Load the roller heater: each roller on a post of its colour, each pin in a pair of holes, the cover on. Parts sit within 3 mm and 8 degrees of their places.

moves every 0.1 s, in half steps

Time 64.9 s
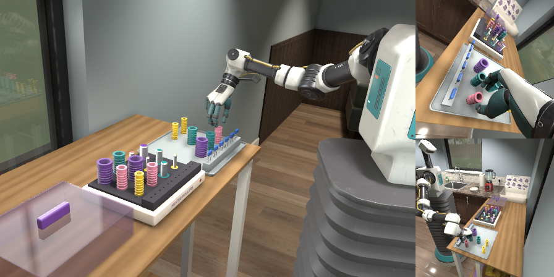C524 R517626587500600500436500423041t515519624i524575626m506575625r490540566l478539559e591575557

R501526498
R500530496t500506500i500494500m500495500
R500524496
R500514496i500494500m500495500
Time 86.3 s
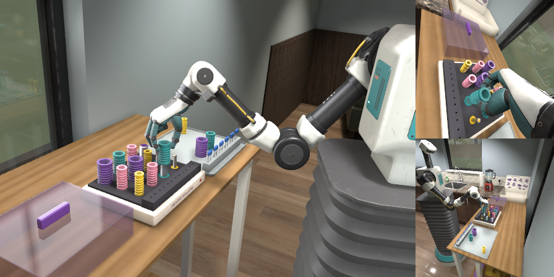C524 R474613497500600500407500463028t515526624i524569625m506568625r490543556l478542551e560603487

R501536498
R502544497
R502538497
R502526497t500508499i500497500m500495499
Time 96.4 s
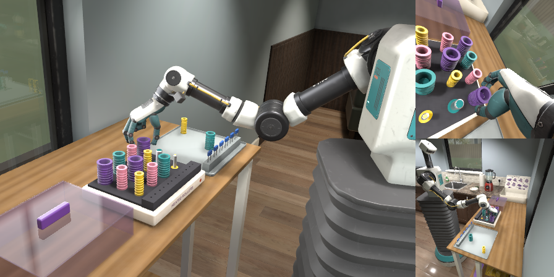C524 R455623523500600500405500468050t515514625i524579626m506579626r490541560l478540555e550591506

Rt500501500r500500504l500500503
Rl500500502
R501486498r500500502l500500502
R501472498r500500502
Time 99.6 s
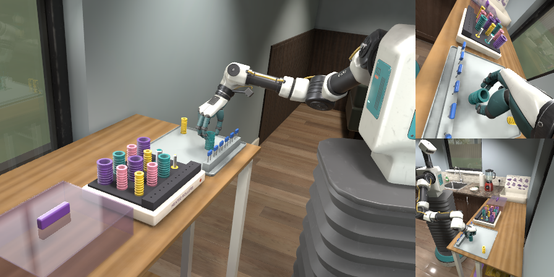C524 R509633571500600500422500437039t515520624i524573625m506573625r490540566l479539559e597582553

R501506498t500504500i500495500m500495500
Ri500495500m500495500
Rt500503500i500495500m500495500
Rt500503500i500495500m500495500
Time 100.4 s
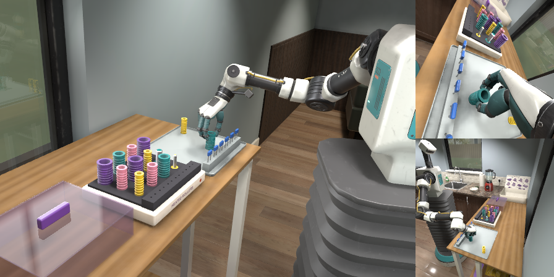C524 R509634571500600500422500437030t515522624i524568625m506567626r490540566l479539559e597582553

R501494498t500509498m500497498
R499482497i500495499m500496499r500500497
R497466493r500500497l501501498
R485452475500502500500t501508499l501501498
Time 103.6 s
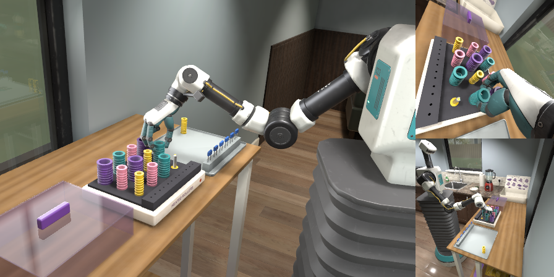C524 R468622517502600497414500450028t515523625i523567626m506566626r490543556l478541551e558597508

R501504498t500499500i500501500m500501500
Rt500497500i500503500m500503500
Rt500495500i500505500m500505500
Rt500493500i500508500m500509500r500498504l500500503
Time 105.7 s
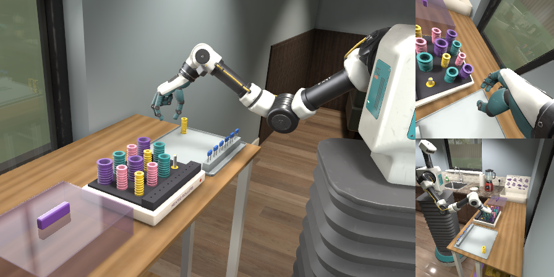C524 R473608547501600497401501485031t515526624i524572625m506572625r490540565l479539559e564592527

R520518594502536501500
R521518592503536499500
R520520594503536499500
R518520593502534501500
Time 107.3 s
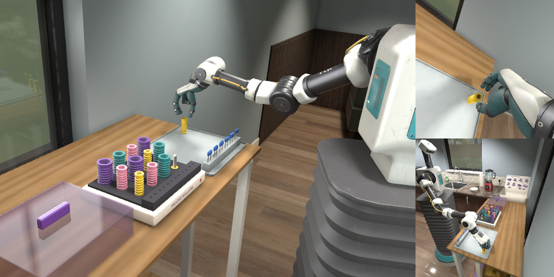C524 R484626604500600500416500554036t515521625i524572625m506573625r490540566l478539560e566582540

hold
R502504497
R502512497
R502524497
R502530497t500506500i500496500m500495500
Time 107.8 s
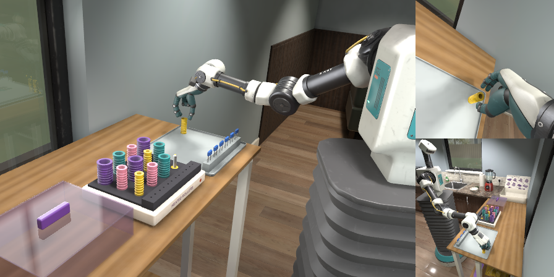C524 R483629604500600500416500554036t515521625i524572625m506573625r490540566l478539560e566582539

R502524497
R503514495t500506500i500496500m500495500
R504504498t500505500i500496500m500495500
Rt500505500i500496500m500495500
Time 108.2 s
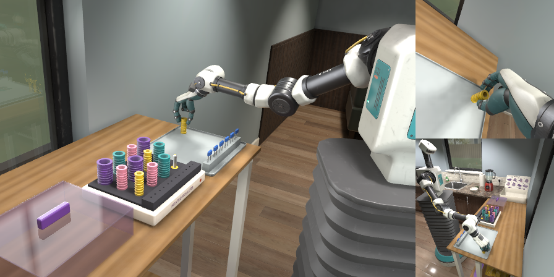C524 R483634604500600500416500554024t515528625i524567625m506566625r490540566l478539560e565583538

R502494497t500505500i500496500m500495500
Rt500505500i500495500m500495500
Rt500500499i500495500m500500499
Rt500505499i500499500m500498499
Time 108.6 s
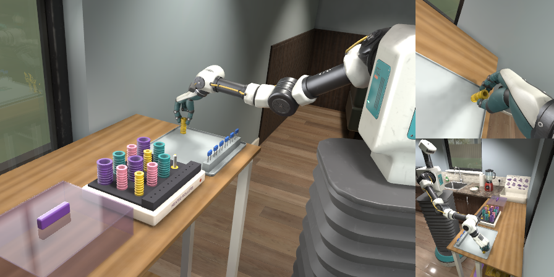C524 R483633604500600500416500554018t515530625i524563626m506563626r490540566l478539560e565583538

Rt501511497i499499499m500496498r500500498l501500498
Rt501513496i499498498r500500497
R504494498i499496498m500495498r500500497l501500497
R502480497i499494498m500494498r500500497
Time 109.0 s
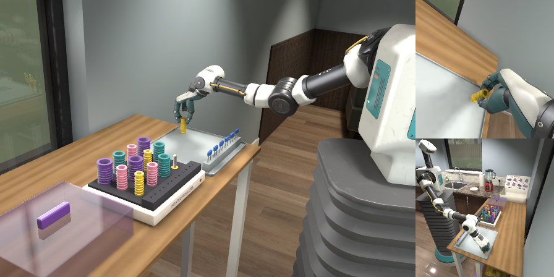C524 R483633604500600500416500554016t515533624i524565625m506563625r490540564l479539558e565583538

R502466492m500493498r500500497l501500497
R502452466500494500500r500500497
R502450436500486500500t501511497r500500497l500500498
R500458411500482500500t501512497r500500497l500500498
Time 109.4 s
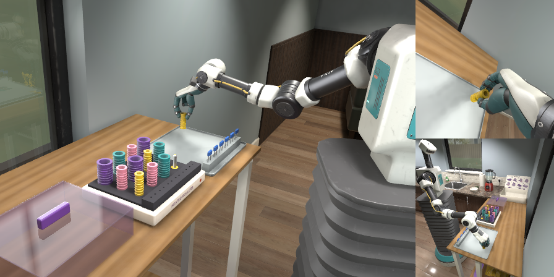C524 R483626597499600500413500550016t515532624i523564625m506563626r490540560l479540555e570586539

R500468400500480500500l500500498
R500476392500478500500i499494499r500501498l500501498
R499478394500476500500
R497476393498476499500
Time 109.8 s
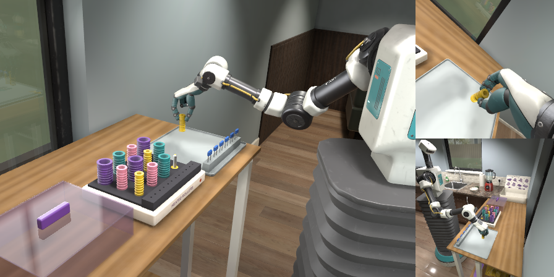C524 R483621579499600501408499538016t515532624i524564625m506562626r491540558l479540552e577593536

R498476391498476499500r499501499l500501499
R497476393498478499500
R497476393498478499500
R497474393500478500500r500502499l500501499
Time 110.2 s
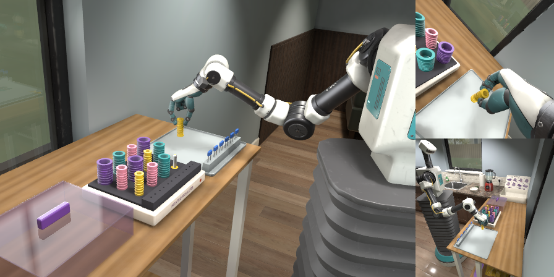C524 R482616554500600500402500521016t515532624i524564625m506562626r490541557l478541551e576599528

R499476394500476500500
R499476394498476499500
R498476396498478499500
R498476396500478500500
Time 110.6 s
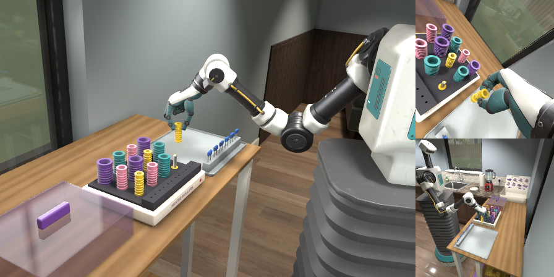C524 R482612533500600500400500504016t515532624i524564625m506562626r490543556l478542551e572604515

R499476398500478500500
R500478408500480500500
R501482421500484500500
R501492449498490499500
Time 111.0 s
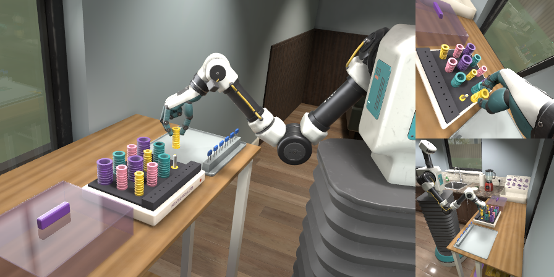C524 R481608514500600501400500490016t515532624i524564625m506562626r490543556l478542551e566606499

R501500472498494499500
R502504489
hold
hold
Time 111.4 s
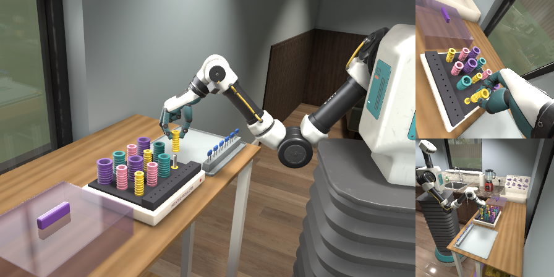C524 R481609510500600500401500487016t515532624i524564625m506562626r490543556l478542551e566606496

hold
R502504497498500503500
R503512499497500505500
R504520500499500506500
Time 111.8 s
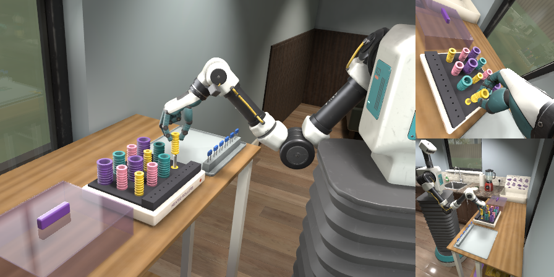C524 R481611510498600498401498487016t515532624i524564625m506562626r490543556l478542551e568607496

R504526500500500504500
R503538499
R503548499499500502500
R501542498
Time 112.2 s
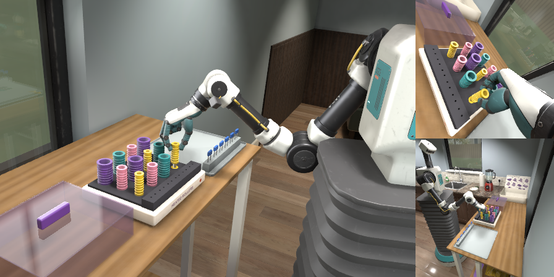C524 R482618511496600498401496487016t515532624i524564625m506562626r490543556l478542551e573610497

R501528498t500508498i500495499m500495498
R502514497t500503499i500498499m500498499
R502504497t500499500i500501500m500501500
Rt500497500i499504500m500503500
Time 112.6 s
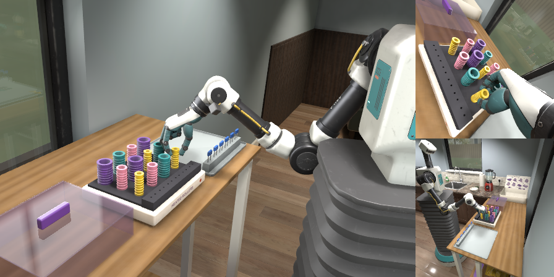C524 R482623511496600498401496487019t515531624i524565625m506563626r490543556l478542551e575611496

Rt500495500i499506500m500505500
Rt500492500i500508500m500508500r500498504l500498503
Rt500494500i500503500m500506500r500499503l500499503
Rt500497500m500503500r500498507l501498506
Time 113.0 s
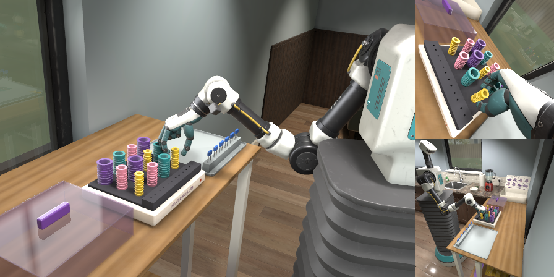C524 R482623511496600498401496487033t515523624i523572625m506571626r490542559l478541553e575611496

Ri500498500r500500504l501499503
Rr500500504
R501488498r500500502l500500502
R501476498r500500502
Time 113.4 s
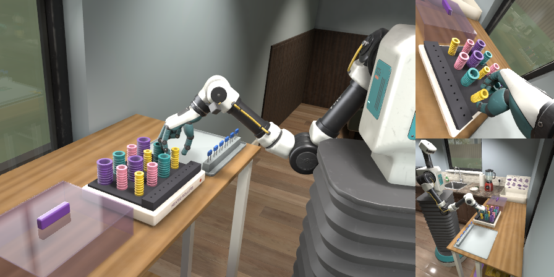C524 R482622511496600498401496487032t515523624i523570625m506571626r490541564l478540557e575611496

R501462498r500500502
R502454497r500499501l500500502
R502460497r500499501
R501472498
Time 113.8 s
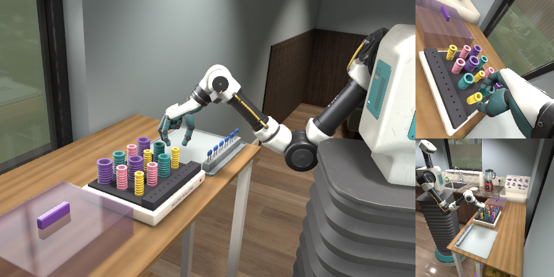C524 R482614511496600498401495487032t515523624i523570625m506571626r490540566l478540559e571609497

R501486498
Rl501499500
R502496497
hold
hold
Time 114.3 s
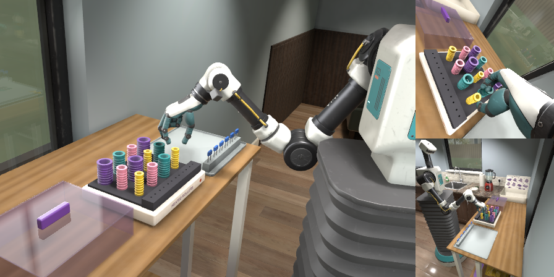C524 R482613511496600498401496487032t515523624i523570625m506571626r490540566l479539559e571609497

B496504500
B489511500
B481519500
B473526499
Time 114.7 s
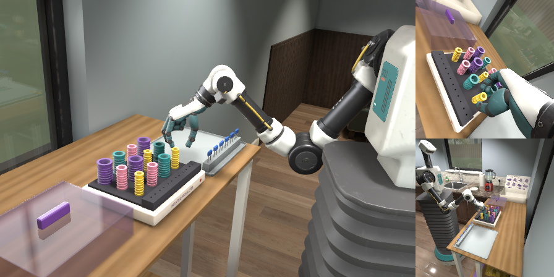C524 R486614505496600497401496487032t515523624i523570625m506571626r490540566l479539559e575609492

B467531499
B463535499
B461537499
B462536499
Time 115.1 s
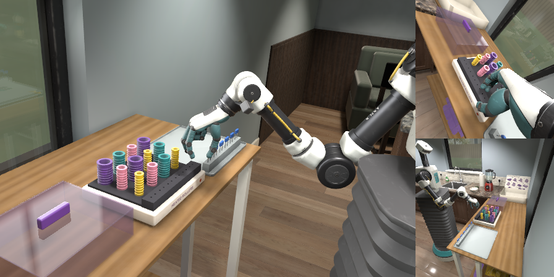C524 R502613487496600498401495488032t515523624i523570625m506571626r490540566l479539559e588609476

B465533500
B469530500
B474525499
B481518499
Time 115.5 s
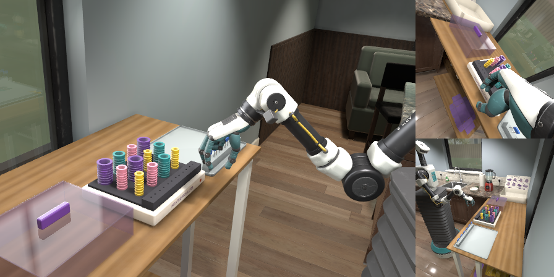C524 R513613474496600498401495488032t515523624i523570625m506571626r490540566l479539559e601609462

B491509500
hold
hold
hold
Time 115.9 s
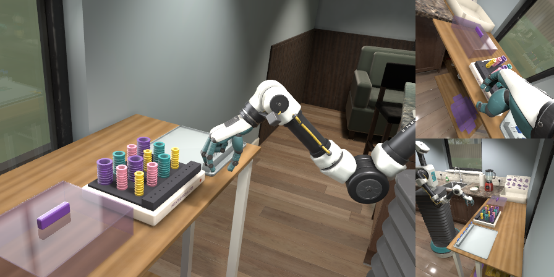C524 R513613473496600498401496488032t515523624i523570625m506571626r490540566l479539559e603609459

hold
hold
hold
hold
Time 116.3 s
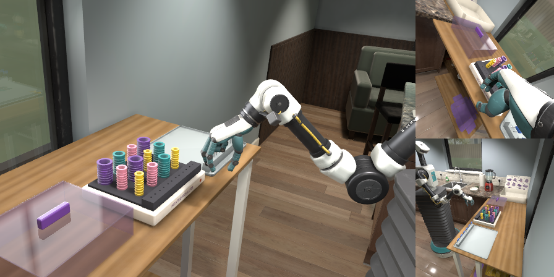C524 R514613473496600498401495488032t515523624i523570625m506571626r490540566l479539559e603609459

hold
hold
hold
R499498513500504500500t500505500i500495500m500495500
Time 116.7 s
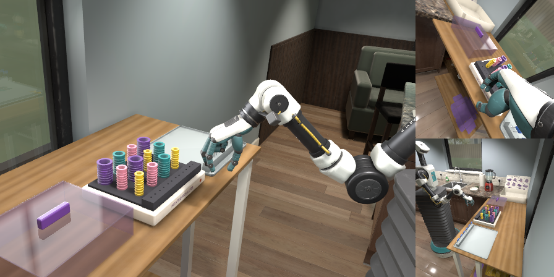C524 R513613473496600498401496488032t515523624i523570625m506571626r490540566l479539559e603609459

R499500532500510500500
R497504563501520498500t500505500i500495500m500495500
R494508587501528498500t500505499m500498499
R490510604501532498500t500500499i500499500m500499500
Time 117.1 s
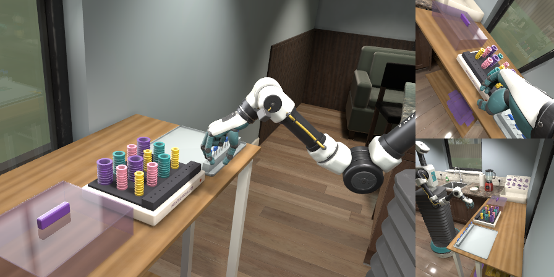C524 R512615488497600498400497504020t515530624i523564625m506565625r490540566l479539559e604607469

R491512607501532498500t499500500m500499500
R491510607501532498500t500499500
R490510604501532498500t500500501
R490508604501532498500
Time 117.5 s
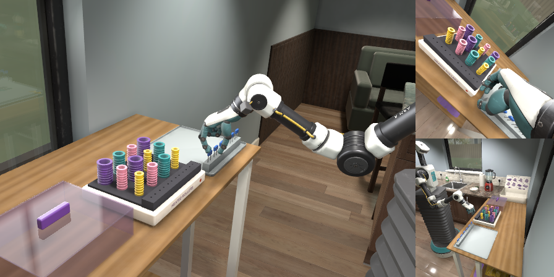C524 R510618511498600499404499527020t515529624i523564625m506564625r490540566l479539559e604602482

R493510601502530497500
R493512592504528498500
R495516574503524499500
R496518545502514501500
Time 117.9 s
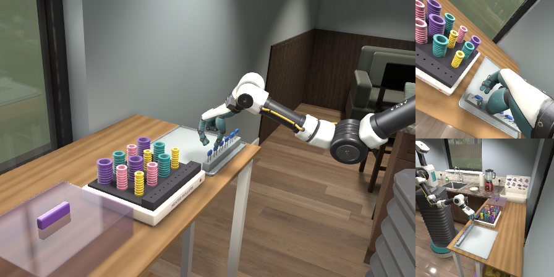C524 R508621528500600499410500543020t515529625i523564625m506564625r490540566l479539559e601596488

R500518516502506501500
R502512501
hold
R502496497
hold
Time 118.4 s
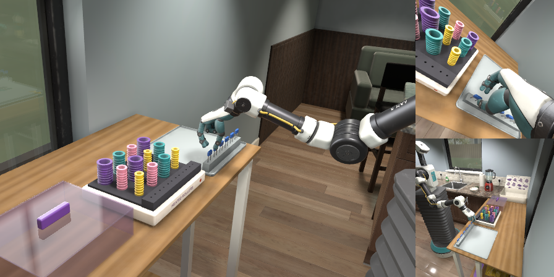C524 R508624531500600500411500546020t515529625i523564625m506564625r490540566l479539559e601596488

R502498497
R502510497
R504524498t500506500i500495500m500495500
R504528498
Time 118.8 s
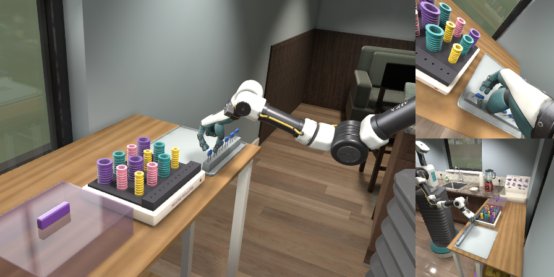C524 R508627531500600500411500546018t515530625i523563626m506563625r490540566l479539559e601597487

R502524497t500506500i500495500m500495500
R502514497t500506500i500494500m500495500
Rt500506500i500495500m500495500
Rt500506500i500494500m500495500
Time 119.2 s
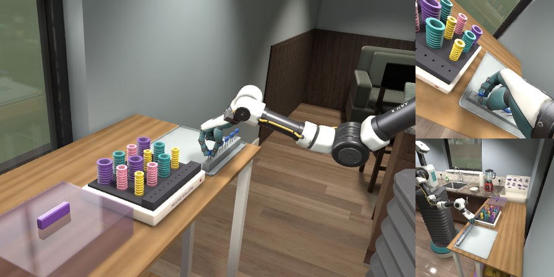C524 R508631531500600500411500546005t515537626i524557626m506557626r490540566l479539559e602598487

Rt500505498i500498499m500498499
Rt501511496i499496498m500496498r500500498l500501498
Rt502516493i498493496m500494496r500500497l500500497
Rr500500497l501500497
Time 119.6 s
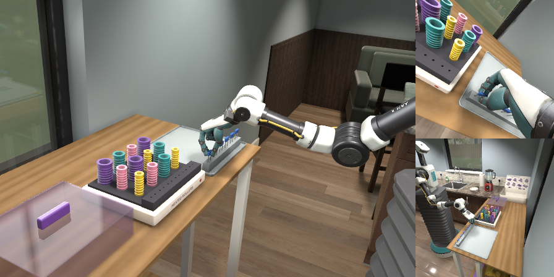C524 R508631531500600500411500546003t515538624i524556625m507557625r490540563l479539557e602598487

Rr500500497l501500497
R501492498t501514495r500500497
R501478498r500500497l500500498
R500458496r500500497l500500498
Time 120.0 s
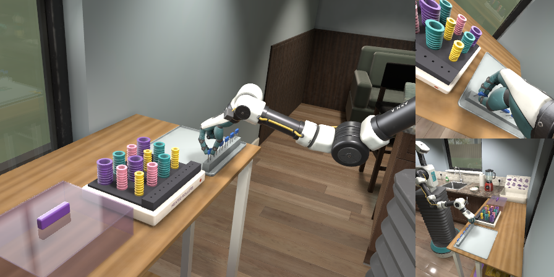C524 R508629531500600500411500546003t515538624i524556625m507557625r490540560l479539554e601597487

R497430489
R490412478m499493497r500501498l500501498
R475424449
R461452422
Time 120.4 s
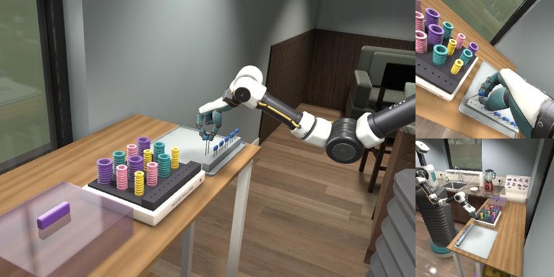C524 R504615524499600500411500546003t515538624i524556625m507557625r491541558l479540552e597595486

R451474404t502514495i499493498r499501499l500501499
R448484401501498498500
R448490401
R450490402500498500500r500501499l500501499
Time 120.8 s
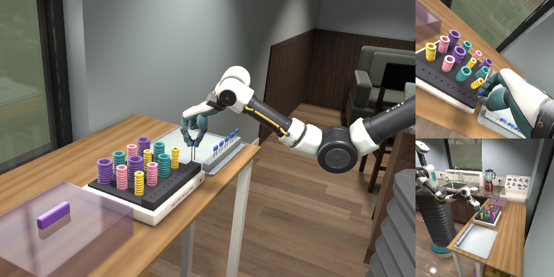C524 R493612504500600500411500545003t515538624i524556626m506557625r490541557l478541551e585594469

R452488403
R451488400
R450490402500498500500
R448490401
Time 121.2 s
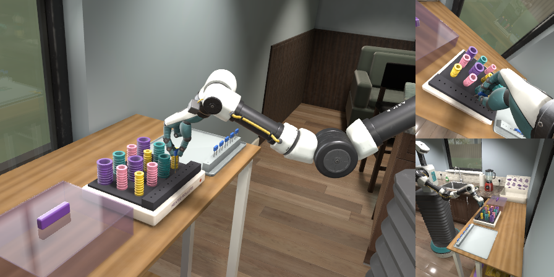C524 R482611483501600500410501544003t515538624i524556626m506557625r490542556l478542551e577590454

R450490402
R452490405
R460496419501498503500
R469504439
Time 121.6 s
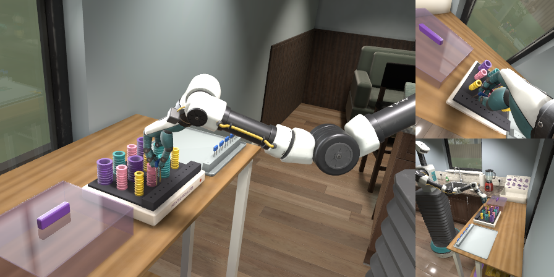C524 R472610465500600500410500543003t515538624i524556626m506557625r490542556l478542551e571582442

R484514465
R493518484
R500510496500500500500
hold
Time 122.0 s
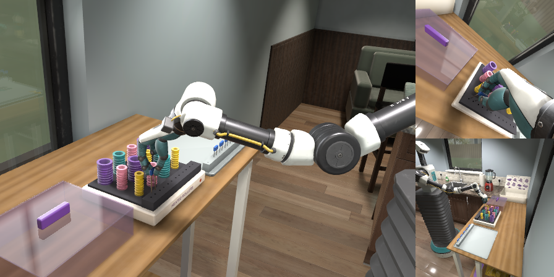C524 R471613462500600500410500543003t515538624i524556626m506557625r490542556l478542551e570580440

hold
hold
R503500495501502503500
R505504496501504503500
R505508496501504503500
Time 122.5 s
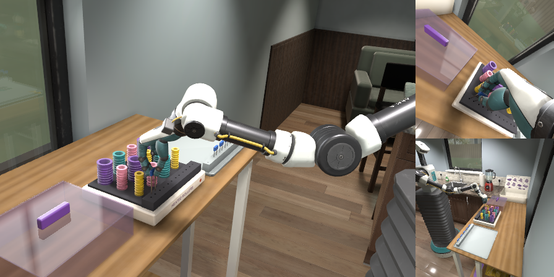C524 R471614462499600500410499544003t515538624i524556626m506557625r490542556l478542551e571581439

R504510498501504505500
R504510498
R504508498
R501502498
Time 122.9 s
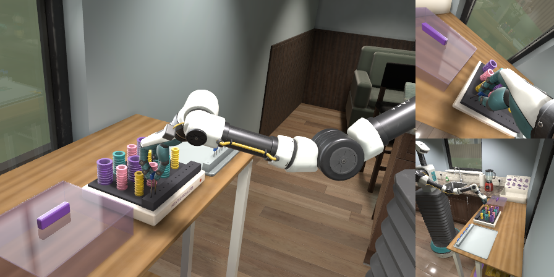C524 R471616462496600501411496546003t515538624i524556626m506557625r490542556l478542551e573583439

R501500498
hold
hold
R504508498
R504518498
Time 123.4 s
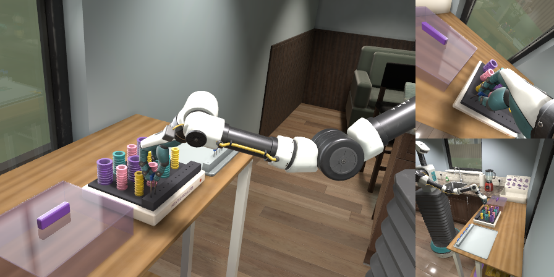C524 R471617462496600501411496546003t515538624i524556626m506557625r490542556l478542551e573583439

R504522498
R501516498t502510497i499494498m499495498r500501500
R501508498t501504499i499498499m500498499
R501502498t500499500i500501500m500501500r500499500
